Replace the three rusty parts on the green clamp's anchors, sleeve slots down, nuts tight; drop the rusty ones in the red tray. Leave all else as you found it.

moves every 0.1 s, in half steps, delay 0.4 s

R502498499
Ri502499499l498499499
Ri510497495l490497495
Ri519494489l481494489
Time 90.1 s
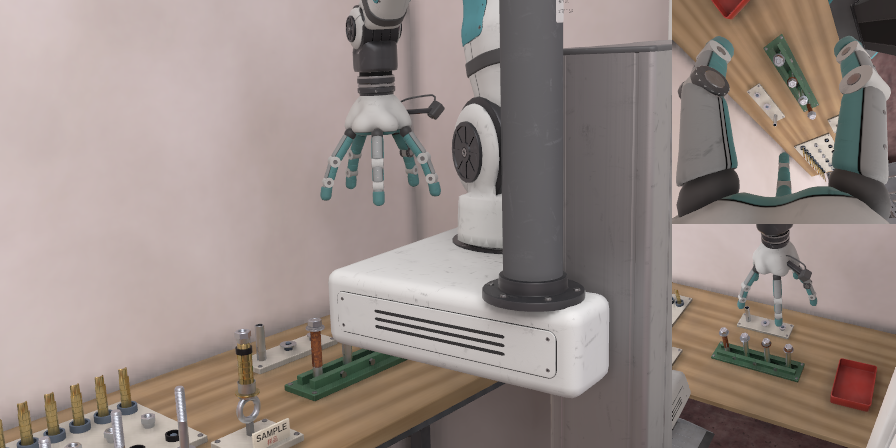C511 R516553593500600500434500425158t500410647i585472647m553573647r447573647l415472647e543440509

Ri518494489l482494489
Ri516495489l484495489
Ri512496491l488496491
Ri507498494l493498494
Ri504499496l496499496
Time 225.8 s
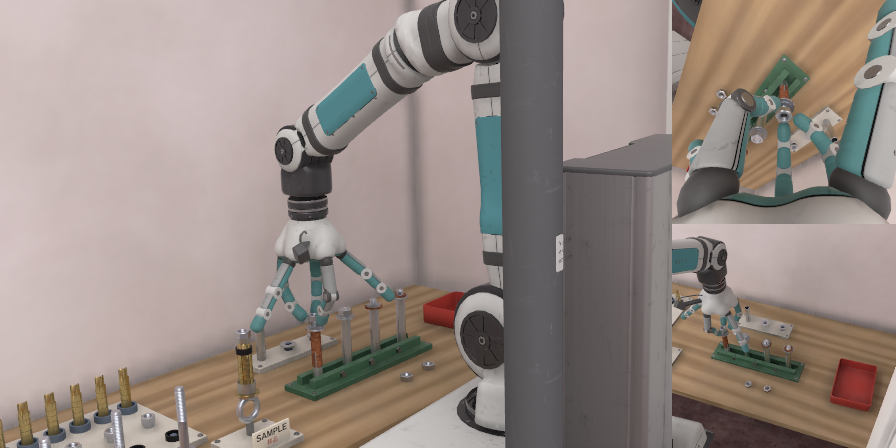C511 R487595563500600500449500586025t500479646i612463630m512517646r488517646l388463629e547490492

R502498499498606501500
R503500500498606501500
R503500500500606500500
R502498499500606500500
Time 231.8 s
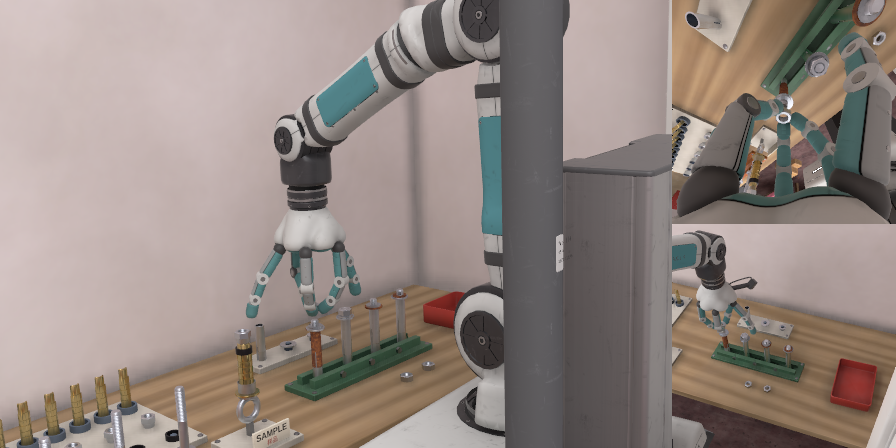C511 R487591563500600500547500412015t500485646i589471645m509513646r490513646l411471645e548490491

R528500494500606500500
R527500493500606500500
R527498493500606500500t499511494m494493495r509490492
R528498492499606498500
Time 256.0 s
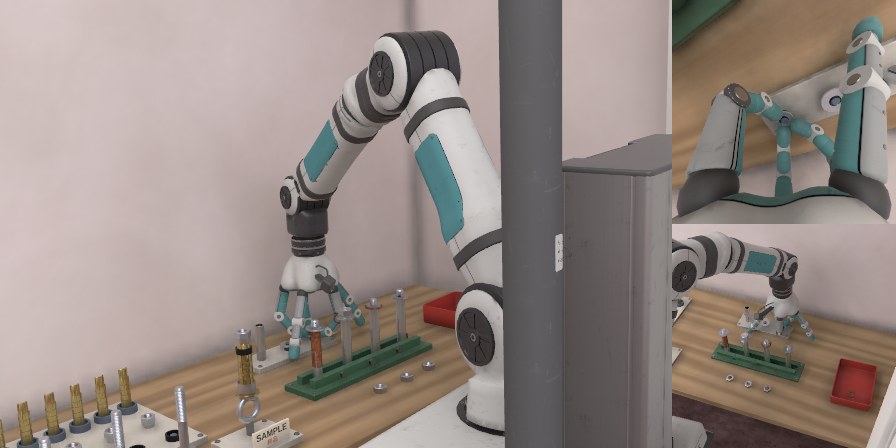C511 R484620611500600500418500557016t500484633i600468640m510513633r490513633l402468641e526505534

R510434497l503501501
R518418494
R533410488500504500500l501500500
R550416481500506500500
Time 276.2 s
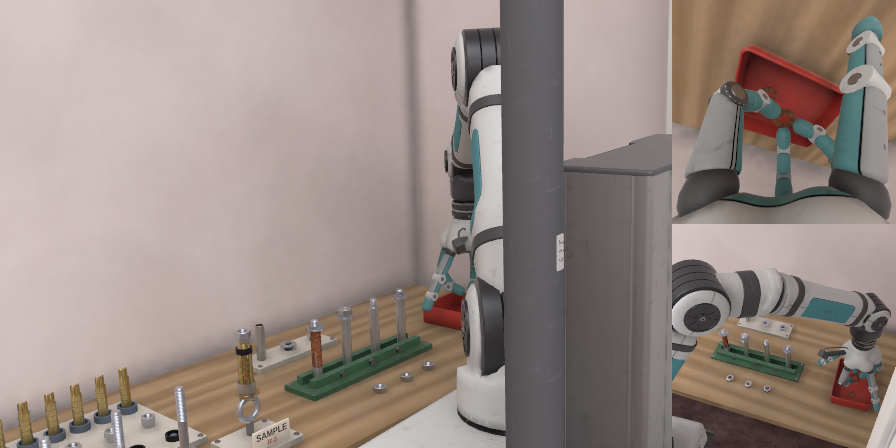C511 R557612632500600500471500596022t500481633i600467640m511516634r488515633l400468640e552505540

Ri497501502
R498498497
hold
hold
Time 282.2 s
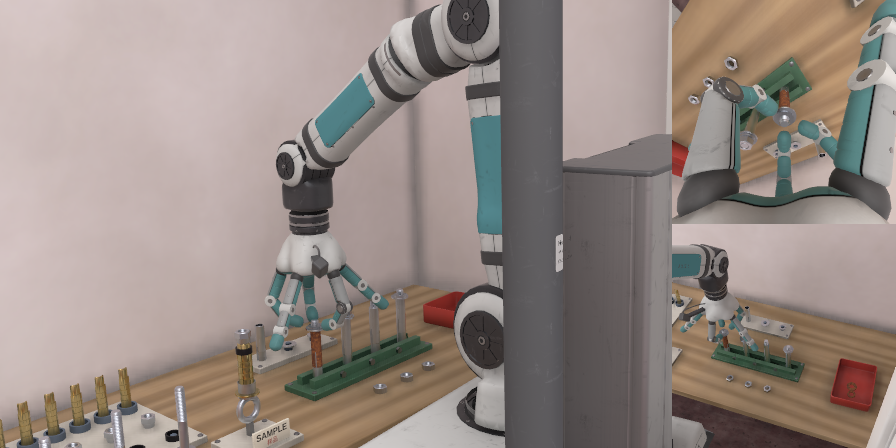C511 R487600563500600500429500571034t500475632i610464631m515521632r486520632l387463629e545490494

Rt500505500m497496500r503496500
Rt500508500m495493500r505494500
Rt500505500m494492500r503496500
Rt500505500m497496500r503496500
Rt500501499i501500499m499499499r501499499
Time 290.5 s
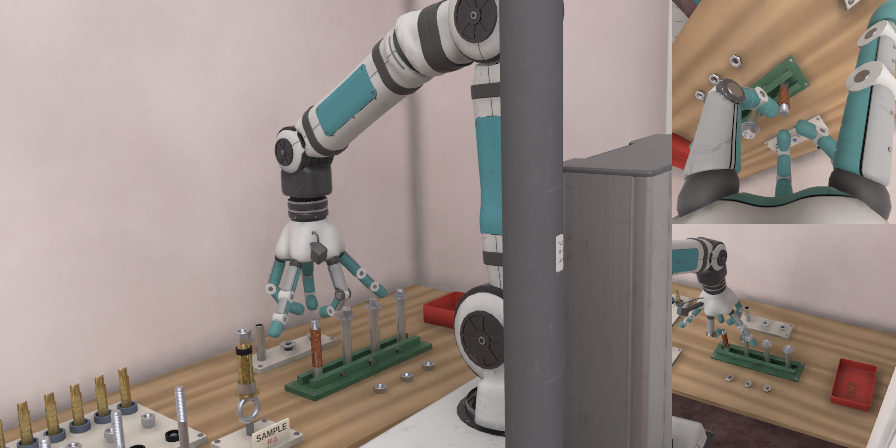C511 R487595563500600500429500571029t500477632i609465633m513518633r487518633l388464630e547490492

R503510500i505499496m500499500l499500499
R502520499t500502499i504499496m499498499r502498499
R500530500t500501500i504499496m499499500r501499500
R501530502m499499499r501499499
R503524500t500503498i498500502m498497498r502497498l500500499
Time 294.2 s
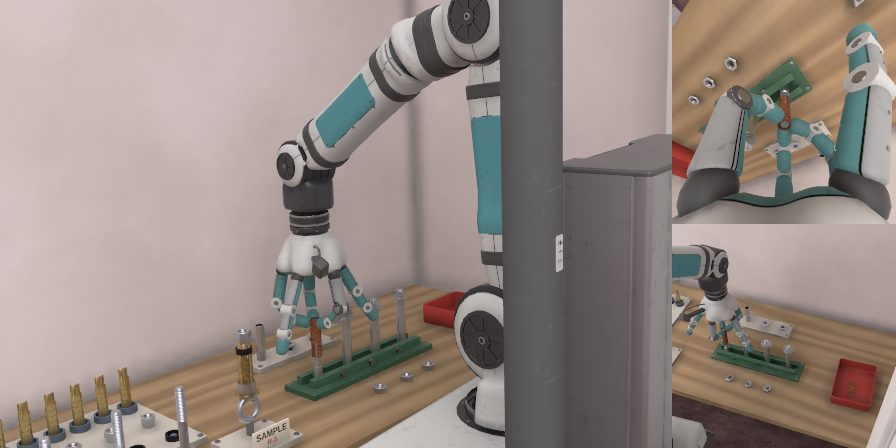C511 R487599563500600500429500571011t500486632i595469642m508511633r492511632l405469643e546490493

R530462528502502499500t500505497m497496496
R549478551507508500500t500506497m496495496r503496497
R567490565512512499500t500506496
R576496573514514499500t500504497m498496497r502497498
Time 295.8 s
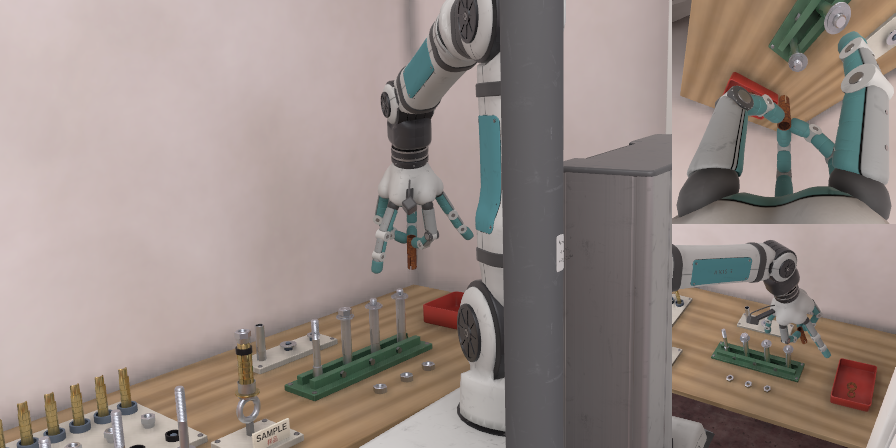C511 R530579606501596527452477584011t500487632i589471645m508511632r492511632l405469643e548490493

R557544555515512504500
R541568539512510503500
R525580524508506501500
R510572510506504501500
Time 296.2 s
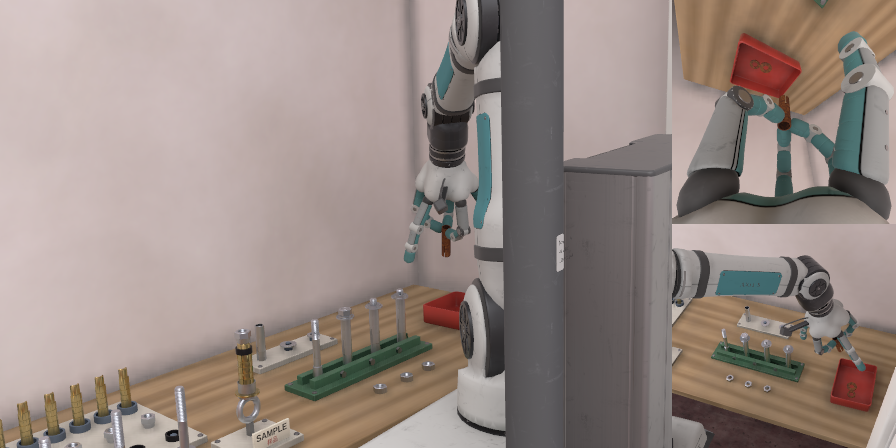C511 R547580622502592538463465586011t500487632i589471645m508511632r492511632l405469643e549491502

R501554502
R499534498
R499518498t500504497m498496497r502497498
R499510498
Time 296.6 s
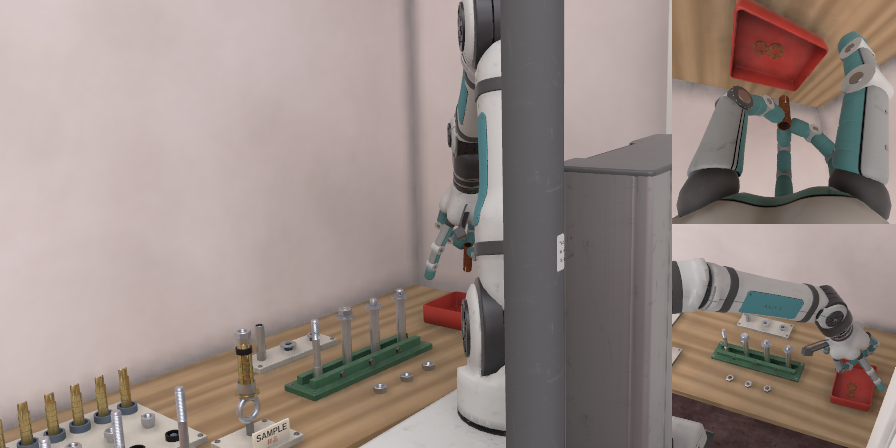C511 R557593632502589546470457585011t500487632i589471645m508511632r492511632l405469643e550493512

hold
hold
hold
hold
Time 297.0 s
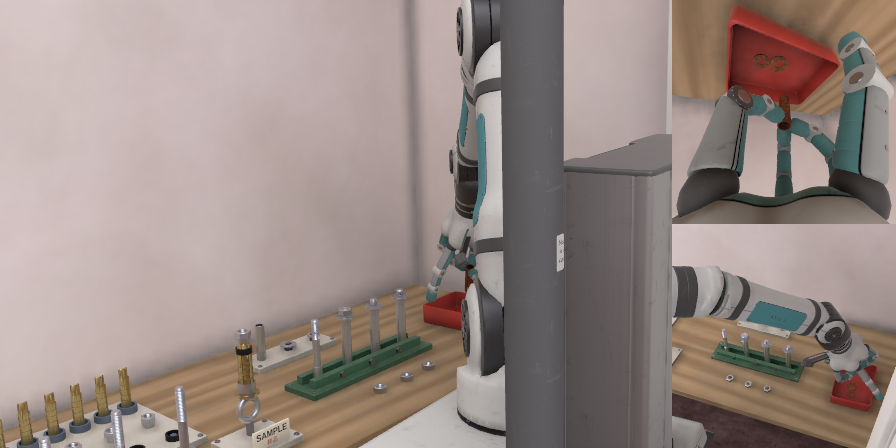C511 R557601632503588547471456585011t500487632i589471645m508511632r492511632l405469643e550494516

hold
R500498497
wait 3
R499510498
R499520498
R500534497
R502540499
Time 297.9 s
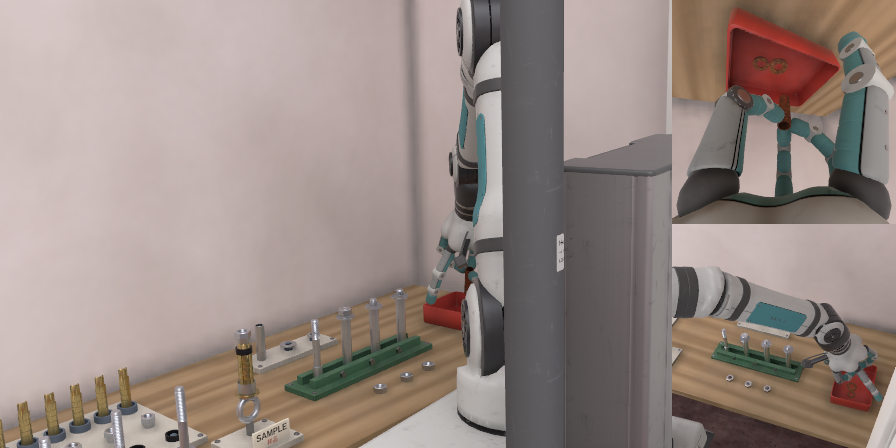C511 R557602632503588547471456585011t500486632i589471645m508511632r492511632l405469643e550494516

R502534499
R500520500m499497498r501498498l496499498
R499510498500498500500t500501499m500499499r500499499l499500499
Rt500499500m500501500r500501500l501500500
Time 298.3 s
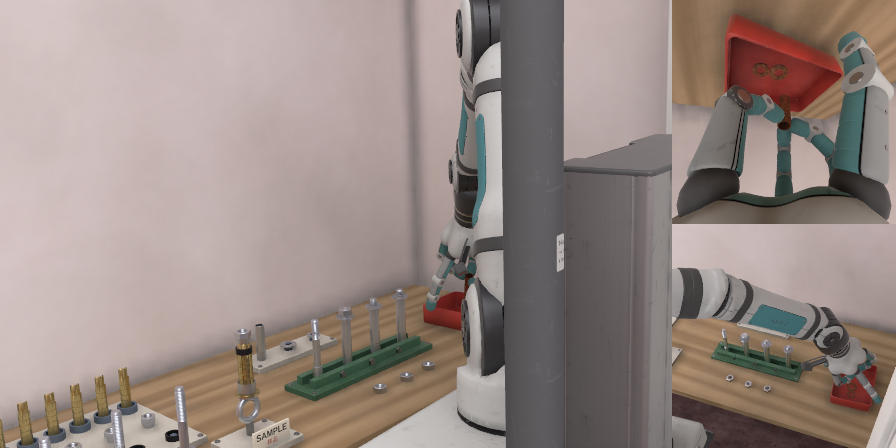C511 R556605632503588547471456585011t500486632i589471645m508511632r492511632l405469643e550494518

Rl501500501
R502496499t500499500m500501500r499501500
Rt500499500m501501500
Rt500497500i504499498m502502500r498502500l498499499
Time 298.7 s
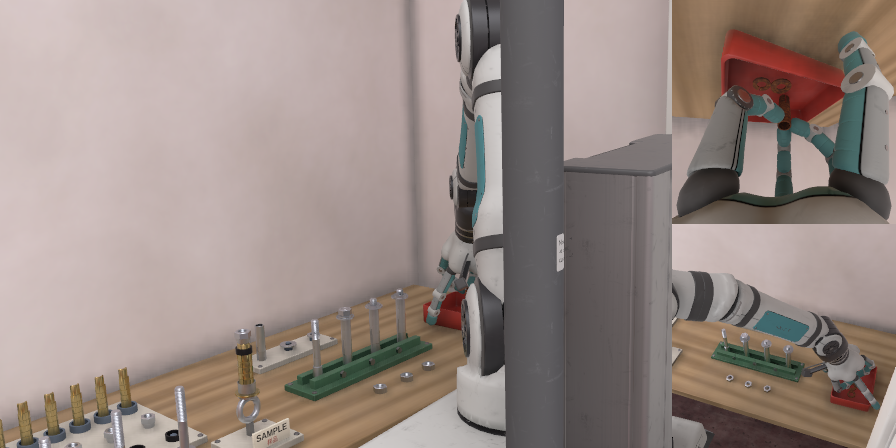C511 R556612632502588547470456585012t500486632i589471645m509512633r492511632l404469642e551496521

Rt500493500i511497494m504505500r496505500l492498495
Rt500493500i513496492m504506500r496506500l492497494
Ri513496492l488496491
Ri512496492r498503500
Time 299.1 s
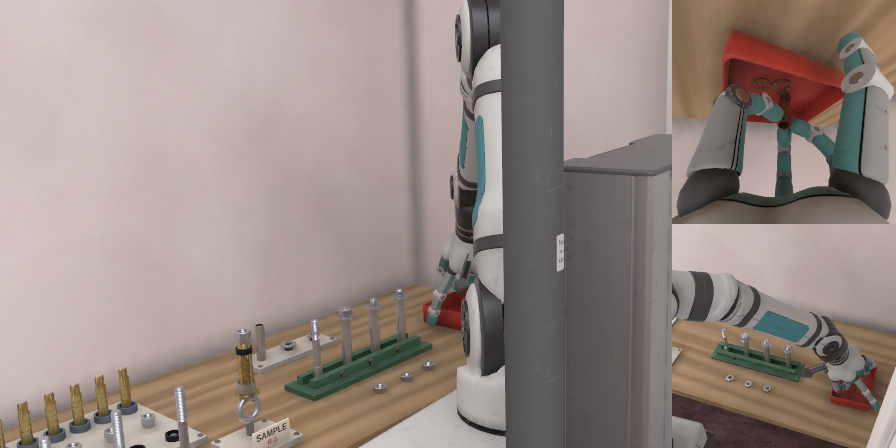C511 R557612632502588547470456585015t500484633i589471645m509513633r491513633l405469643e551496521

Ri509497493m501501500l493498494
Ri507498494
Ri504499496l496499497
Ri502499498
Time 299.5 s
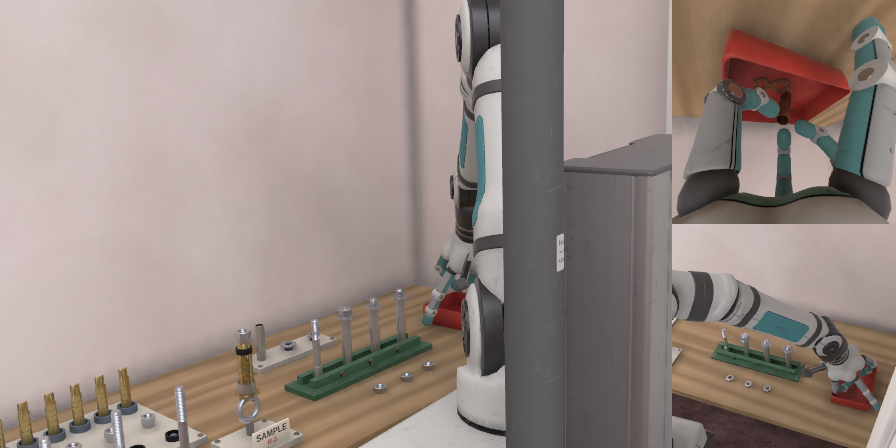C511 R557612632502588547470456585028t500477633i601467638m513518633r487518632l399467639e551496521

hold
Rt500501500i505499496m500499500r500499500l494498494
R500490497i504499496l496499496
R500476497
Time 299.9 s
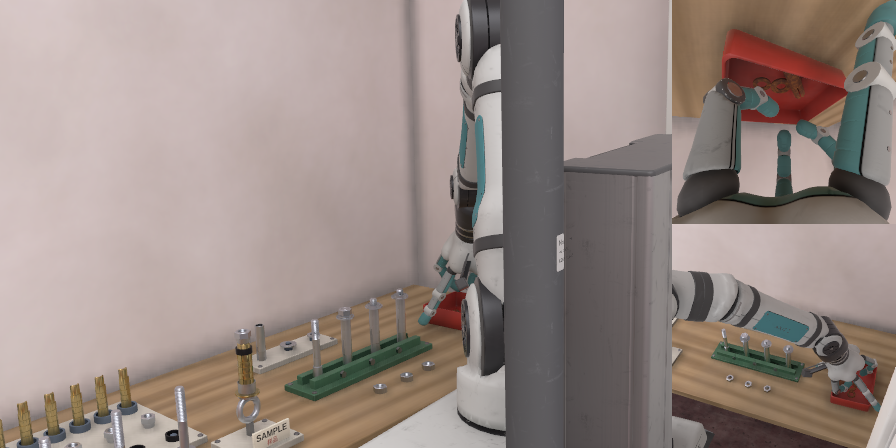C511 R557612632502588547470456585030t500477633i608465634m514519633r486519632l395466636e551496521

R495452496i504499496l496499496
R485432493i504499496l496498496
R463424483497498500500i504499496l494498494
R440432472493494498500l496498496
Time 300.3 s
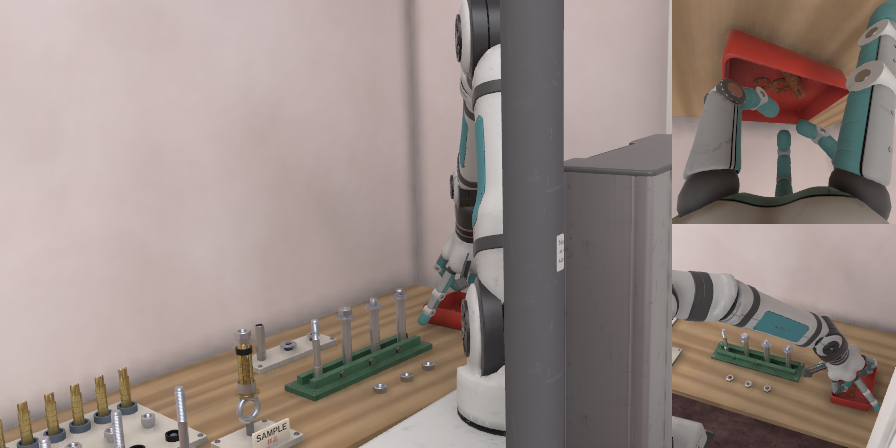C511 R557611632502588547470456585029t500477633i609465632m514519633r486519632l391465633e551495521

R420450465489490495500
R409468460485488493500l496499496
R405484458484486495500
R405494458482484496500
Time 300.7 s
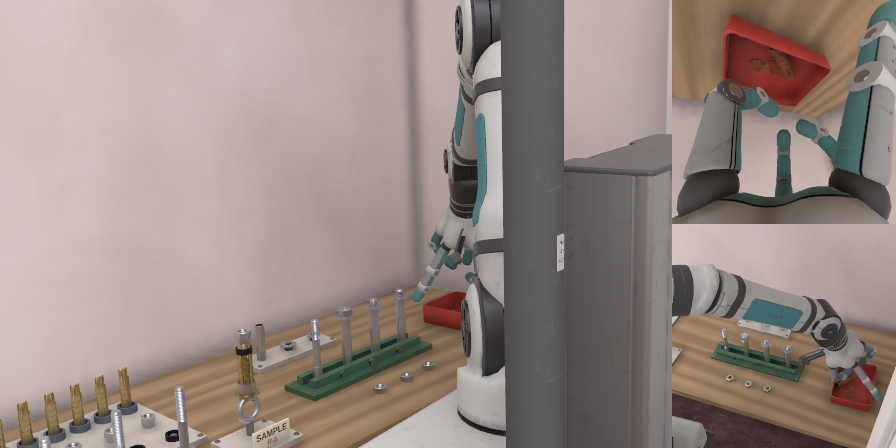C511 R553598630502589546469457585029t500478633i609465633m514518633r486518632l391465632e549493513

R405498458480484497500
R402500458482484496500
R402500458483484497500
R405498458482482499500
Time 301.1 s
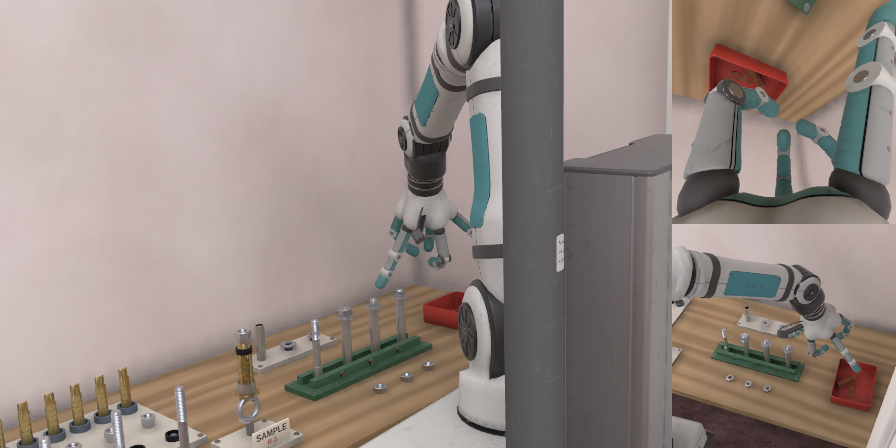C511 R536591623503592539462465586029t500478633i609465633m514518633r486518632l390464632e546491506

R405498458483484500500
R405500458483484500500
R405500458483484500500
R405500458483482500500
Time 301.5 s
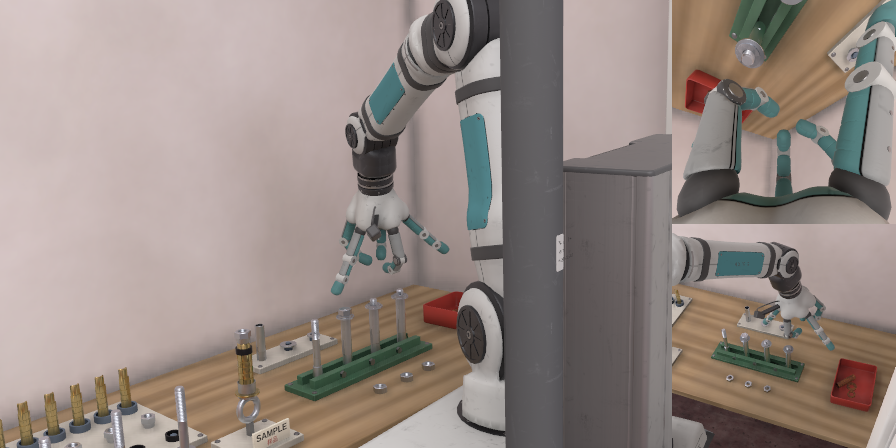C511 R515591613503596527451478584029t500478633i609465633m514518633r486518632l390464632e543492507

R405504458483482500500
R406508457483484500500
R414520461487488502500
R425530466492492503500
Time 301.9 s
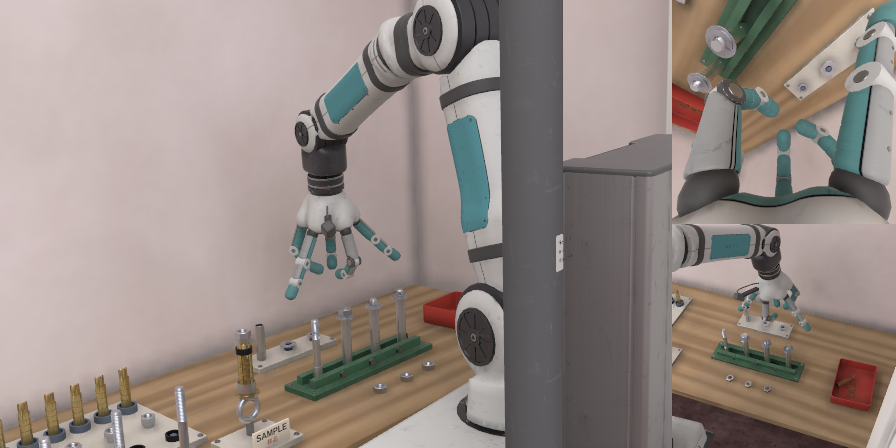C511 R491591603501599513439490579029t500478633i609465633m514518633r486518632l390464632e537493511

R448536476
R472536486
R491528494498500501500
R502518499
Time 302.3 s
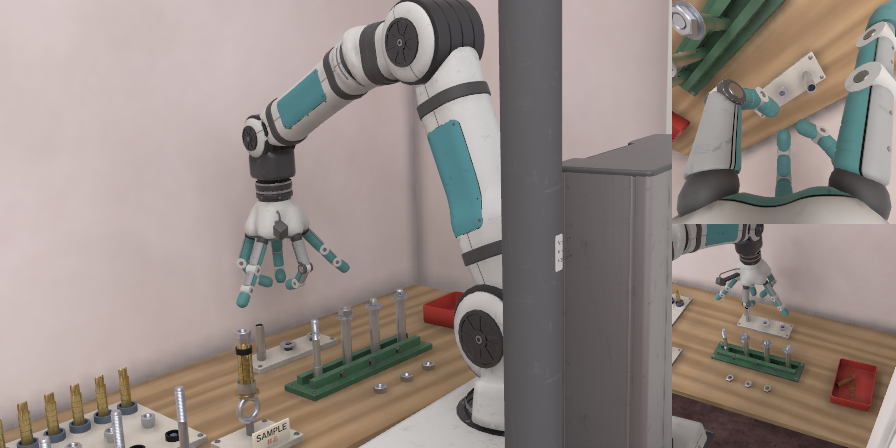C511 R471593594501600502431499572029t500478633i609465633m514518633r486518632l390464632e529496516

R503510500
R503504500
hold
R503500500
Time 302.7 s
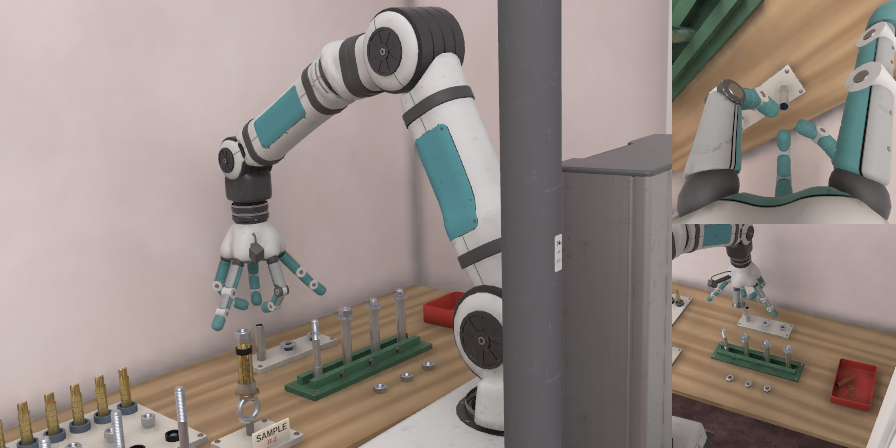C511 R463601590500600500429500571029t500478633i609465633m514518633r486518632l390464632e524498519

hold
hold
hold
hold
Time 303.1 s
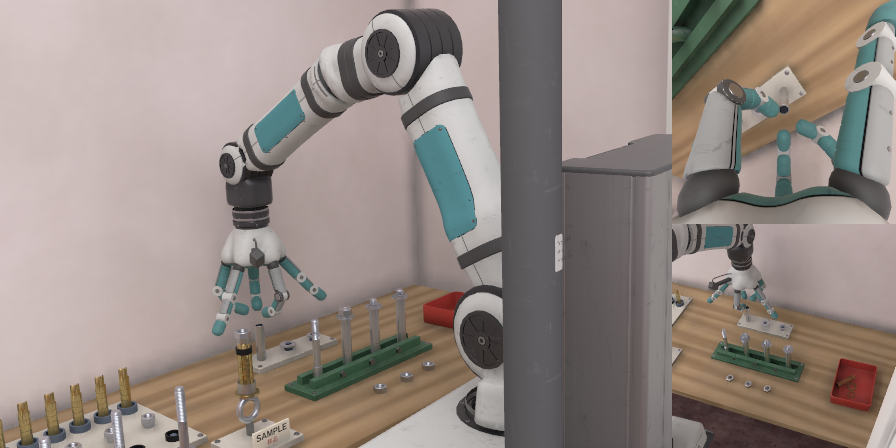C511 R463602590500600500429500571029t500478633i609465633m514518633r486518632l390464632e524499519

hold
hold
R504498499
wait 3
R502508499t500502500i504498496m498498500r502498500l497499497
R502520499t500502498m498498499r501499499l498499498
R502528499t500501500m499499500r501499500
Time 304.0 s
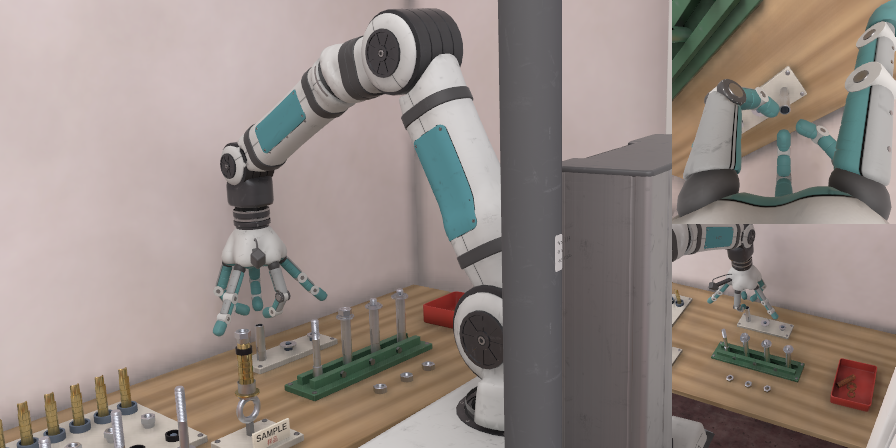C511 R463603590500600500429500571029t500478633i609465633m514518633r486518632l390464632e524499519

R503528500i503499497l497499497
R503522500t500500501i504499496
R502514499
R503506498
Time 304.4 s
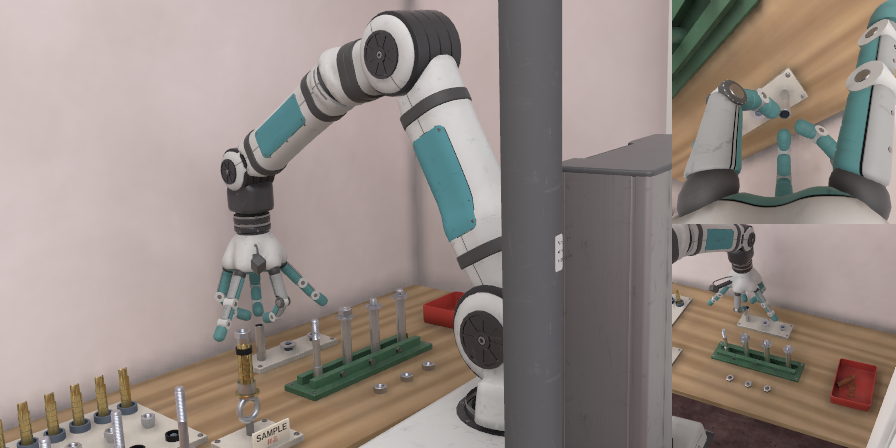C511 R463606590500600500429500571025t500479632i609464632m512517632r488517632l390464632e523499520

R503502498i503499497
R503500500
hold
Rt500504500m498497500r502497500l498499498
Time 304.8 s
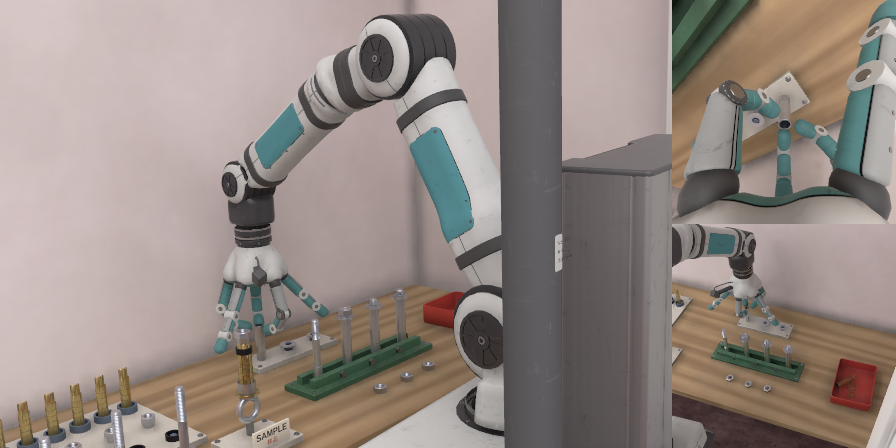C511 R463610590500600500429500571025t500479633i610464632m512517633r488517632l389464631e522500521

Rt500505500m497496500r503496500
Rt500505500m497496500
Rt500505500m497496500r503496500
Rt500505500m497496500r503496500
Rt500505500m497496500r503496500
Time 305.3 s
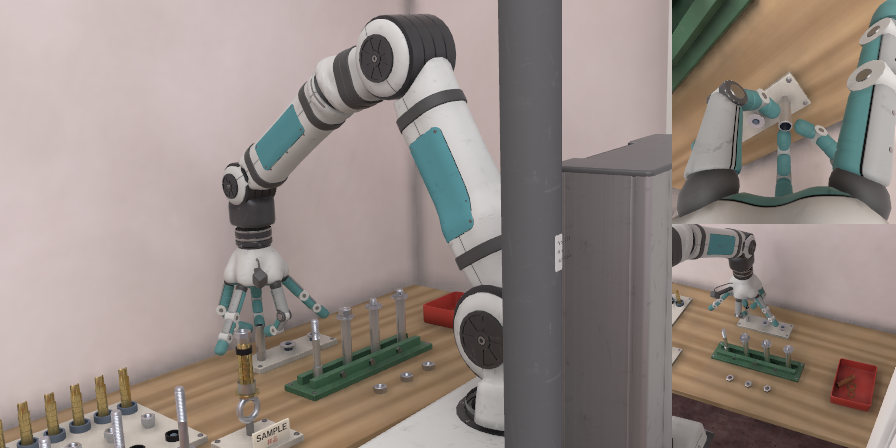C511 R464611590500600500429500571025t500480633i610464632m512517633r488517632l389464631e522500521

Rt500502499m499499499r501499499
Rt500504496i501500499m498497496r502497497l501500501
R502500499t500506494i497501502m496495494r503495495l504501504
Rt500507494i494502505m496494495r504495495l507503506
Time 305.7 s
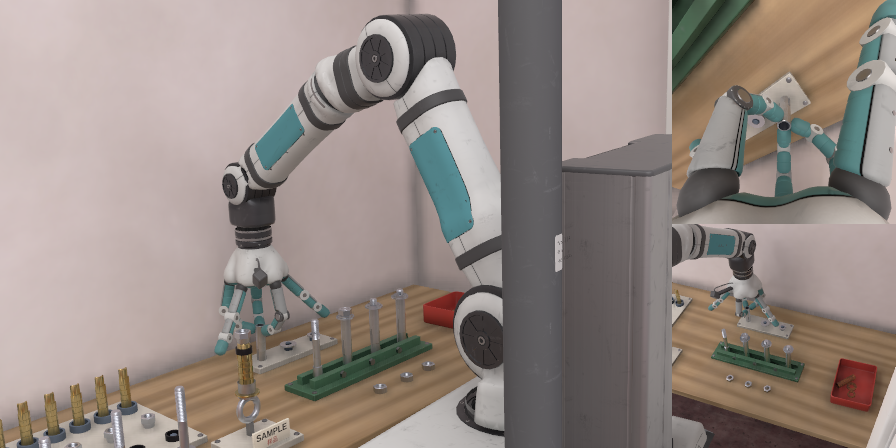C511 R463611590500600500429500571014t500486633i610464632m509513633r491513633l388464630e522500521

Rt500506495i494502505l507503506
Ri496501503m497495496l506502505
Rl506502505
Ri498501501r503495496l506502504
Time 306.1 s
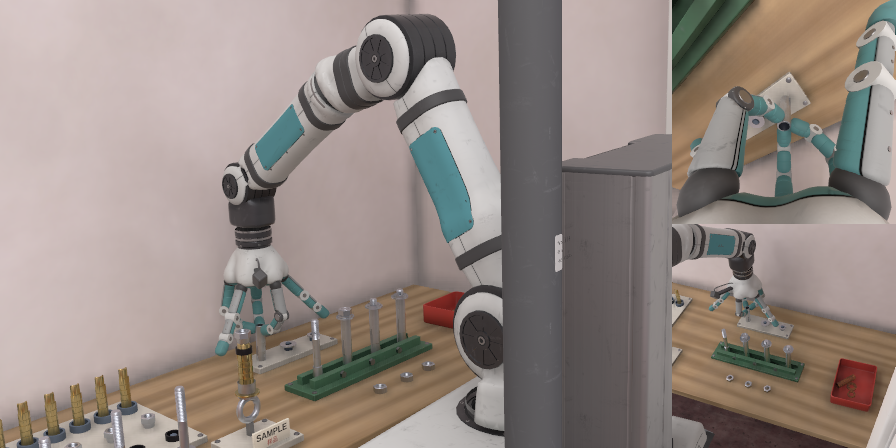C511 R463611590500600500429500571011t500487632i607465635m508512632r491512632l390464632e522500521

Rl504501502
Ri497501502l502500501
Ri495501503l504501502
R503496500l506502503
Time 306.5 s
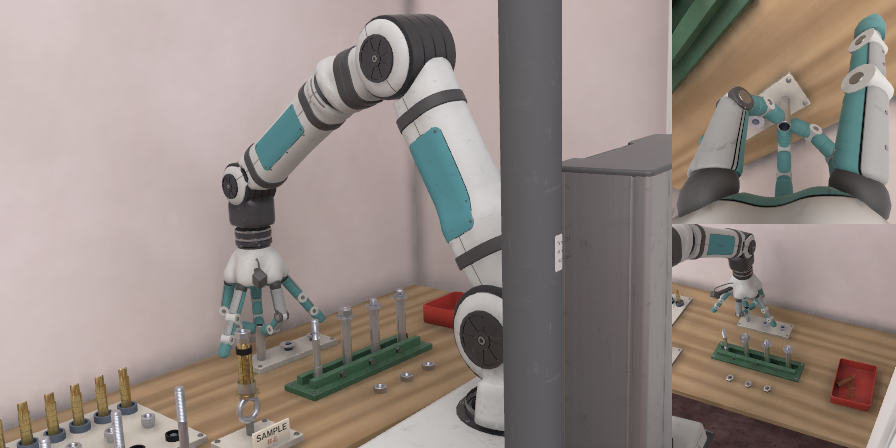C511 R463611590500600500429500571011t500488632i601467639m508512632r492512632l398467638e522500521

R503492500
R502484499i498501501l505502503
R502478499i498501501l505502502
R502470499
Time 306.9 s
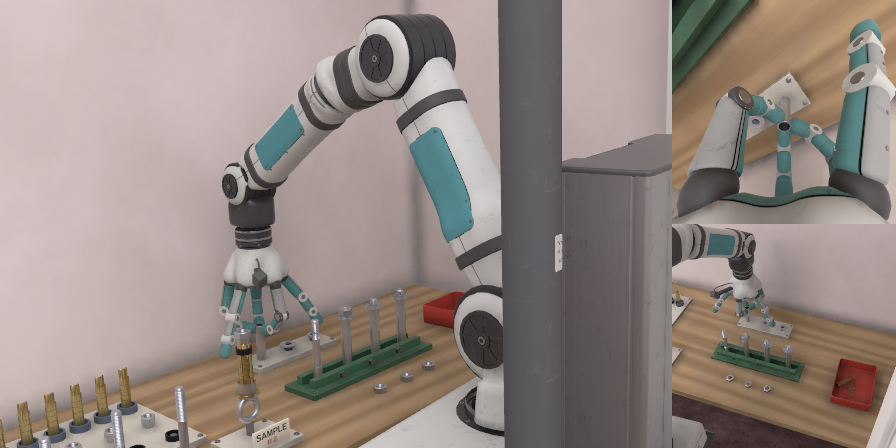C511 R463611590500600500429500571011t500487632i597468642m508511632r492511632l403468641e522500521

R503462500i498501501
R502452499
R502442499
R506430495i498501501
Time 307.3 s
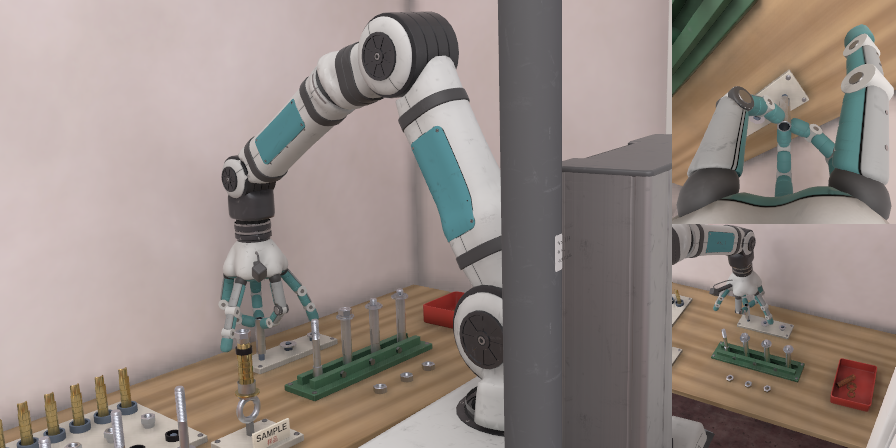C511 R463607590500600500429500571011t500487632i594469643m508511632r492511632l410471644e523500520

R515418487
R528422470
R543442451
R557466439
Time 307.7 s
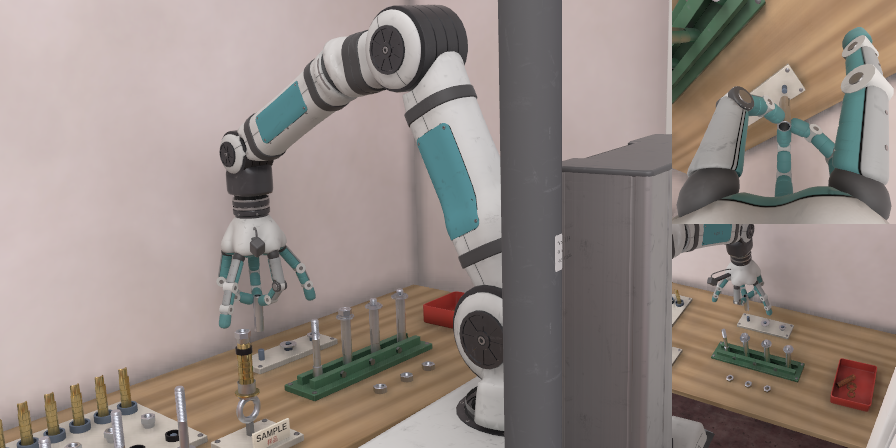C511 R463598590500600500429500571011t500487632i593470644m508511632r492511632l411471645e525498518

R564486431
R564498428
R559502435
R548504447
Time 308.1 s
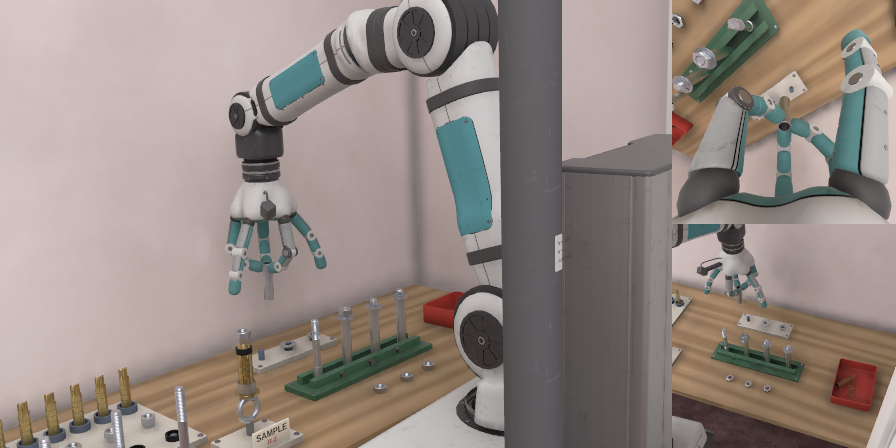C511 R470582582500600500429500571011t500487632i591471645m508511632r492511632l411471645e533493509

R534506462
R522508476
R512508489
R505508496
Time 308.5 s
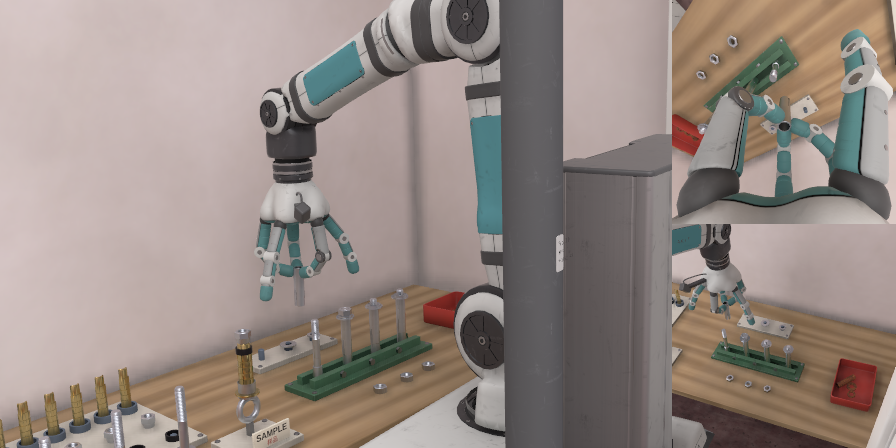C511 R483582567500600500429500571011t500487632i591471645m508511632r492511632l411471645e545490494

R503504500
R501502502
hold
hold
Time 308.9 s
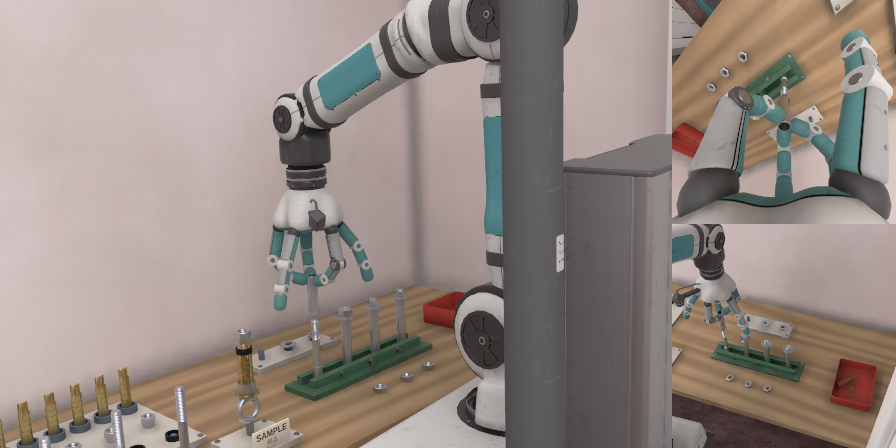C511 R487583563500600500429500571011t500487632i591471645m508511632r492511632l411471645e550490489

hold
R503500500
R503504500
R502506499
R502506499
R503506500
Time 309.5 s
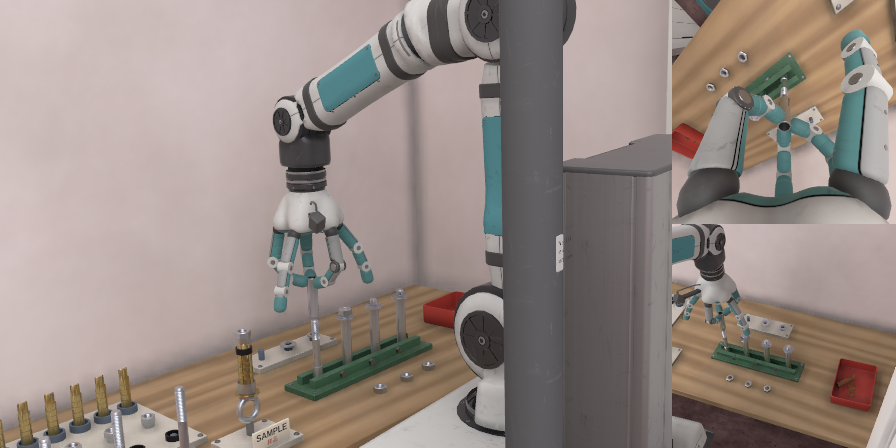C511 R487584563500600500429500571011t500487632i591471645m508511632r492511632l411471645e549490489

R501506502
R501506502
R502506499
R502504499
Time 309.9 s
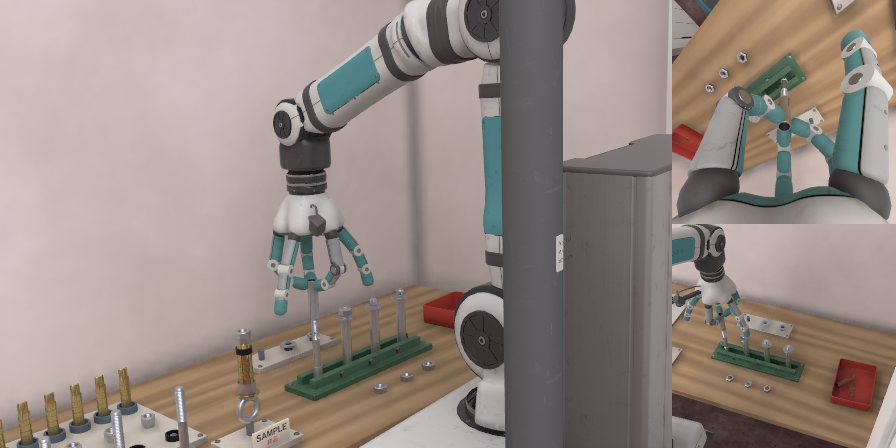C511 R487585563500600500429500571011t500487632i591471645m508511632r492511632l411471645e549490489

hold
hold
R503512500
R503526500
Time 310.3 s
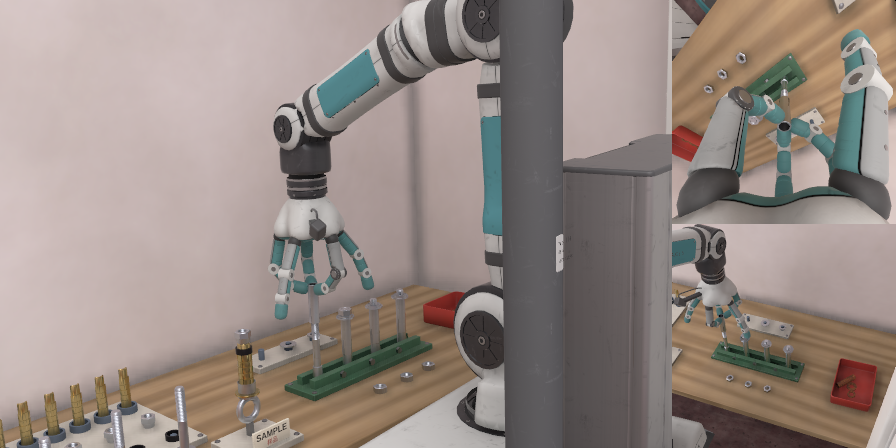C511 R487587563500600500429500571011t500488632i591471645m508511632r492511632l411471645e549490490

R501540502
R501550502
R503552500
R502546499
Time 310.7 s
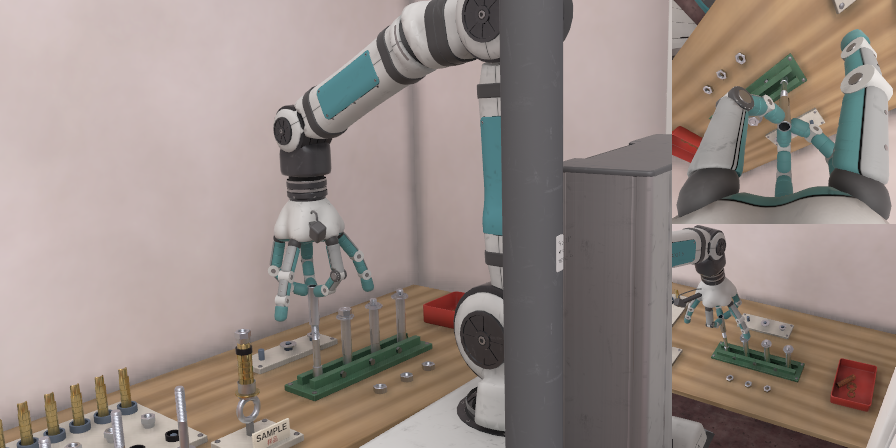C511 R487588563500600500429500571011t500487632i591471645m508511632r492511632l411471645e549490490

R500532500
R501518502
R503508500
R503504500t500504497i499500500m498496498r502496498
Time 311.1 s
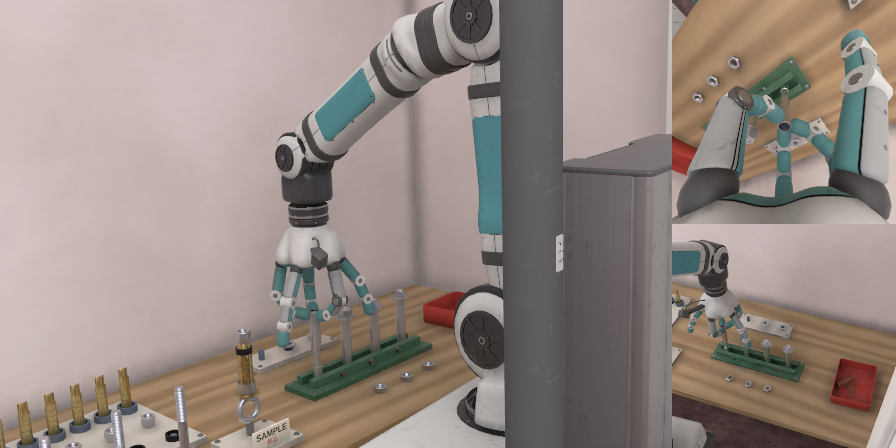C511 R487599563500600500429501571011t500487632i591471645m508511632r492511632l411471645e546490494

Rt500501499m499499499r501499499
Rt500499500i501500500m500501500r500501500
Ri501500500
Rt500499500m500501500r499501500
